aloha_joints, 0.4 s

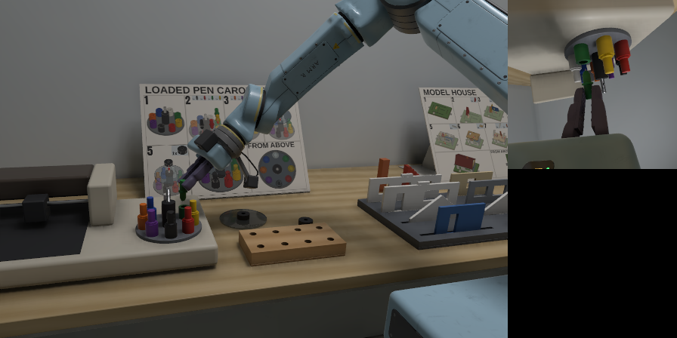R joints -12 52 36 96 33 35 -119, 472 450 122, -21 73 -66, -96 -28 0, 10. Torso joints 513. Camera -221 527 358, 92 -27 -29, -27 -96 4
[-0.204, 0.901, 0.621, 1.672, 0.584, 0.603, -2.071, 0.14, 0.513]

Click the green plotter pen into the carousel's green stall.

[-0.192, 0.947, 0.633, 1.674, 0.589, 0.568, -2.096, 0.00, 0.513]
